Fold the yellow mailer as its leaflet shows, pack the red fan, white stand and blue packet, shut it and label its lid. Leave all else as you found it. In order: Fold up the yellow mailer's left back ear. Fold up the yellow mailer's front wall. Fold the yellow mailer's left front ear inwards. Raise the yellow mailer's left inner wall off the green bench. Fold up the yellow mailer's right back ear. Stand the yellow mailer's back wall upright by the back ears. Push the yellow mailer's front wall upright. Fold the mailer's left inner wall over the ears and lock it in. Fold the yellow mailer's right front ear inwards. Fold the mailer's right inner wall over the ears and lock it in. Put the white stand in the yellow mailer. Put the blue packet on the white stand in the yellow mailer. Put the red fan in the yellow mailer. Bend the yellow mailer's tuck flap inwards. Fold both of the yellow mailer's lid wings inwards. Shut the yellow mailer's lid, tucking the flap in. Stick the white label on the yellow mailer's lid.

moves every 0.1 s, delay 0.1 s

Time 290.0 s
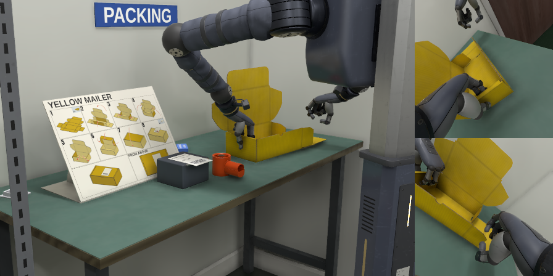C513 R604593696482596520434473570013t517527606i517567607m506543574r490540566l479539559e704524677 L530609673496600502421498439003t516464623i525446622m506446621r490457556l478458551e478515604

R496505445501509501500t500501500i500498500e487530495 L477506471499510500500
R494505454501508501500m500500501e483532495 L480507475499509500500
R496504472501505500500t500502499i500497499e487523497 L487507483499506500500
Rt501510496i502489495m500500498r500501498l500500499 L494507492
R499501500t500501500i500501500m500501500r500500501l500500501
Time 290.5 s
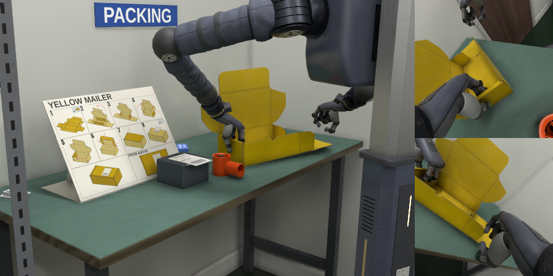C513 R602595676482596524443470577007t517530605i518561606m506543574r490540565l479539559e698536674 L523609664497600502414498449003t516464623i525446622m506446621r490457555l478458551e474517594

Rm500500501r500500501l500500501
R499502501i499506503
R500510502501500501500 L498508497
R501520503502500502500 L498509497498500501500
R501528504504500502500 L499510497498500503500
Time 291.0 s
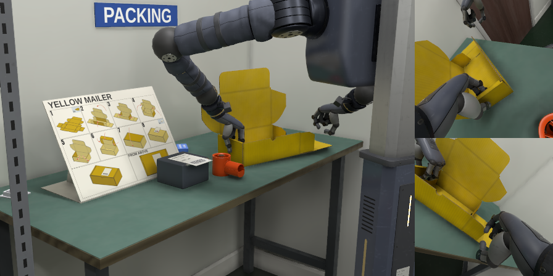C513 R603599677481595525444469576010t517529606i518565608m506543575r490540566l479539560e698537673 L523609664496600502414497449003t516464623i525446622m506446621r490457555l478458551e474517594

R501532505505500503500 L499510497498500503500
R501529504504500503500 L499511497498500502500t505460477i496512495m499512495
R501522503503500502500e497507497
R500512502
R499504502
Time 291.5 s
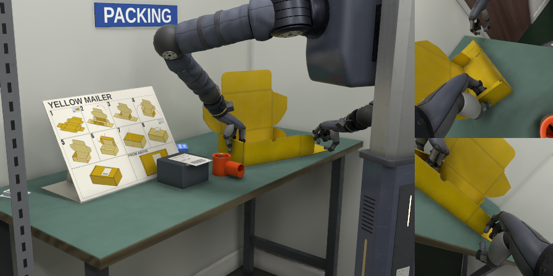C513 R603612679477592532445461574010t517529606i518565608m506543575r490540566l479539560e697542671 L523609664493600501414494449003t516464623i524446622m507446621r490457555l478458551e474515596

hold
hold
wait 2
R498499501
hold
hold
